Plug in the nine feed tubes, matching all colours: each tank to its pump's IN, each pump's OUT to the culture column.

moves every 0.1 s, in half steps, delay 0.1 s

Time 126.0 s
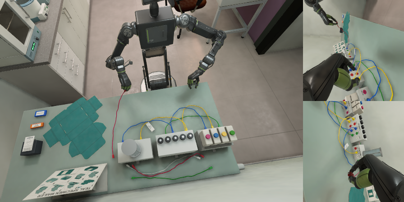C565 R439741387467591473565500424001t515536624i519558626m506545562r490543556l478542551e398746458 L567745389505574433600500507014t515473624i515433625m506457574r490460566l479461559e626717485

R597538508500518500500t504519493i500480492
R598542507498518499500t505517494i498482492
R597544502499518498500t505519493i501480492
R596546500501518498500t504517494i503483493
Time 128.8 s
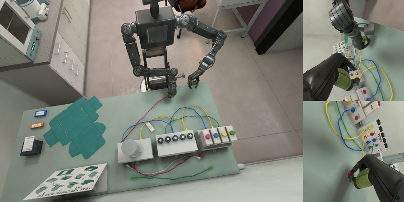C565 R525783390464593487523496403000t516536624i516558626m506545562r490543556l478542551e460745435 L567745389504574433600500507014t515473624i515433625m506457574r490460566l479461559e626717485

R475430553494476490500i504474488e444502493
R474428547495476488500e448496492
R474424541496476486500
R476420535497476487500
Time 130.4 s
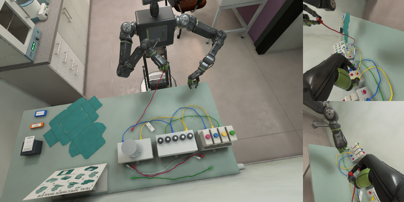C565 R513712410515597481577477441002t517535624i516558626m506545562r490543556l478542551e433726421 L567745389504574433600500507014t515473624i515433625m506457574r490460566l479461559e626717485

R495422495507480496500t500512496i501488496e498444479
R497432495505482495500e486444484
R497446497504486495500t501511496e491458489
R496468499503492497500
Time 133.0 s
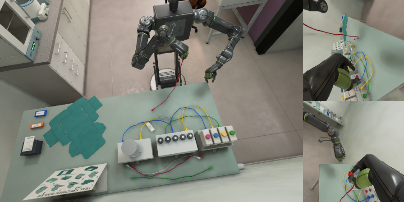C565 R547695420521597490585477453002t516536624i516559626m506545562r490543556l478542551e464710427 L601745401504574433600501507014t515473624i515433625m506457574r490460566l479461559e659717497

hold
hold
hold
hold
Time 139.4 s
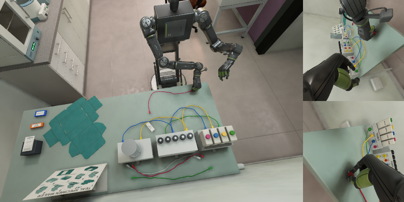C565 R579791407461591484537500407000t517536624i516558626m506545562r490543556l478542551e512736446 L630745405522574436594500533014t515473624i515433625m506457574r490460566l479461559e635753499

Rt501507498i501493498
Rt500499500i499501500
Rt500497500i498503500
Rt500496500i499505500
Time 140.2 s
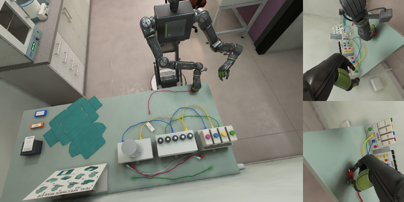C565 R579791407461591484537500407015t515526624i515568625m506544568r490541560l478540554e512736446 L630745405521574436595501532014t515473624i515433625m506457574r490460566l479461559e635753499

Rt500502500i501499500m500500506r500499505l501499505
R496492501t501511499i501492499m500501503r500500502l501500502 L493498502
R488474497498498499500t501516498i501488498m500501498r500501498l501500498 L483502501500496500500
R477452492498494499500t501516496i501486496m500500497r500500497l501500497 L468506502501492498500
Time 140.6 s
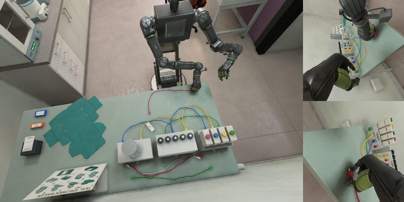C565 R579791407461591484537500407014t515527624i516568625m506543573r490540565l479539559e512736446 L629745405521574436595501532014t515473624i515433625m506457574r490460566l479461559e635753499

R457444484496482501500t501513497i502488497m500500497r500500497 L456512502501482498500
R435446473493472504500t499490503i499508503m500499503r500500502l500499502 L448516502500472500500
R420454467493466504500m500500505r500501503e396474456 L441518502498466499500e443534505
R414462466493464504500 L441518502499462498500e434534500
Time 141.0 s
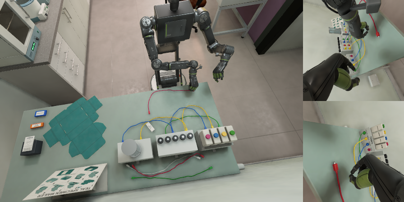C565 R568779402463589474552497414000t515536623i516560624m506543571r490540563l479539557e498734439 L620749405532574441588500548014t515473624i515433625m506457574r490460566l479461559e630757500

R408470464493464504500m500501502r500500502l500500502 L441520502499462498500e432530498
R409476462493464504500t500498500 L444520501499462498500e428528497
R407480460493464504500 L444522501498462499500e433522496
R407484462493464504500 L446522501499464498500e454512495
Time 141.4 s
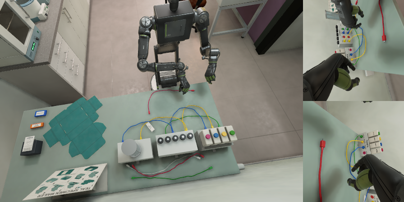C565 R549773392469586459573494432013t515527625i515567626m506543574r490541566l479539559e472727433 L608754406548574453570500571014t515473624i515433625m506457574r490460566l479461559e614764500

R407488462493464504500 L448524502499464498500e471504492
R405490461493462504500 L448526500499462498500e477500485
R406494459491462504500 L449526498498462499500e477498477
R406498459491464504500 L451528499498462499500e477496471
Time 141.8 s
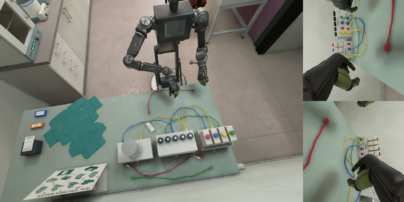C565 R528770383479582446590494456013t515527625i515567626m506543574r490541566l479539559e446718437 L596760406560573468548499588014t515473624i515433625m506457574r490460566l479461559e606766498

R407502460493464504500 L454532500498462499500e478494467
R413504461493464504500 L458530501498464499500e479492463
R428506467495470503500 L466526501500470500500e481492466
R444506476496476501500 L475522501500476500500e475494477
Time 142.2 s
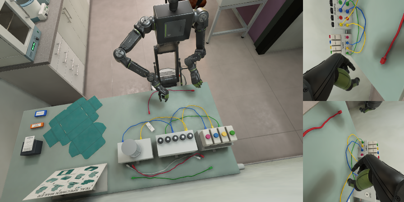C565 R508771373492578438598495482013t515527625i515567626m506543574r490541566l479539559e430707444 L586767406567573485522499598014t515473624i515433625m506457574r490460566l479461559e601765491

R453506481496478501500 L479520500500478500500
R452510480496480501500 L479522500498480499500
R447512475495480503500 L479524500498480499500
R443514474495478503500e537450471 L481526501500478500500
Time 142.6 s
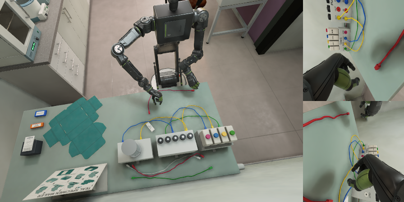C565 R496773367502575434600496498013t515527625i515567626m506543574r490541566l479539559e429693443 L581772406569572497505500600014t515473624i515433625m506457574r490460566l479461559e594764488

R441518475495476503500e526486480 L482528499500476500500e473492478
R440532477495474503500e519522485 L484536500500472500500e483486470
R444540478495476503500e516546488 L488538499498474499500e487484472
R460546487497484503500e512554493 L492534500500484500500e500490479
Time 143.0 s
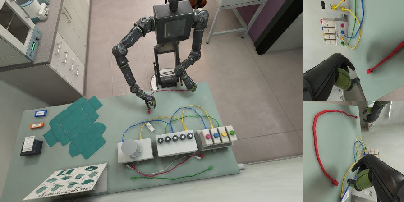C565 R483779361513572432598498517013t515527625i515567626m506543574r490541566l479539559e435689438 L577780406569572511485499599014t515473624i515433625m506457574r490460566l479461559e588762483

R481538495e509548496 L498524501e511494484
R494518500e504528499 Le510496493
L503500503
R501496502
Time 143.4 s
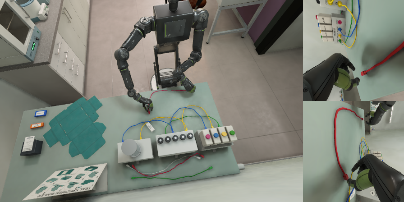C565 R479785359516572432597499522013t515527625i515567626m506543574r490541566l479539559e436698437 L576784406568572514481499598014t515473624i515433625m506457574r490460566l479461559e589761480

hold
hold
hold
R506496502 L501498502
hold
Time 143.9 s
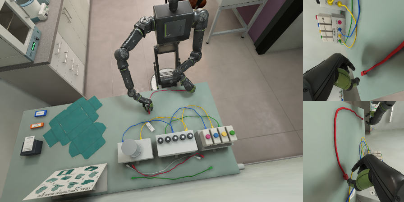C565 R479785359516572432598499522013t515527625i515567626m506543574r490541566l479539559e436698437 L576785406568572514481499598014t515473624i515433625m506457574r490460566l479461559e589761480

hold
hold
R503496503500498500500
Re492516508
R502496501e483526516
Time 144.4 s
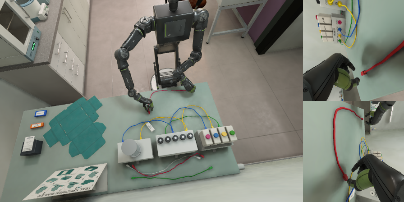C565 R480785359516572433597499523013t515527625i515567626m506543574r490541566l479539559e437697437 L576785406568572514481499598014t515473624i515433625m506457574r490460566l479461559e589761480

Re483528518
Re484528518
R501496502e487526515
R502494501e489528516
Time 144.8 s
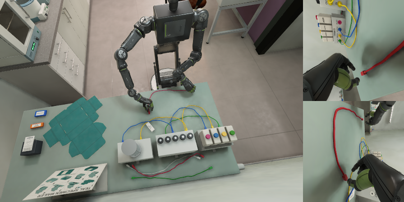C565 R480785359516572433597499523013t515527625i515567626m506543574r490541566l479539559e433703441 L576785406568572514481499598014t515473624i515433625m506457574r490460566l479461559e589761480

Re492528514
R501496502498500501500e492528514
Re494528513
R501496502e496530513
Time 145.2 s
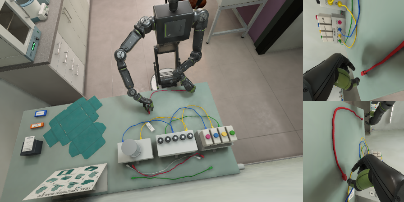C565 R480785359516572433597500523013t515527625i515567626m506543574r490541566l479539559e430709445 L576785406568572514481499598014t515473624i515433625m506457574r490460566l479461559e589761480

R502496501e498532514
Re500534515
Re501532513
R501496502e503532513
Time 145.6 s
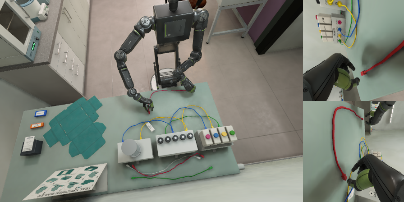C565 R480785359516572433597500523013t515527625i515567626m506543574r490541566l479539559e429715448 L576785406568572514481499598014t515473624i515433625m506457574r490460566l479461559e589761480

R501494502e504534514
R502494501e507534512
Re511536511
R502496501e513538512
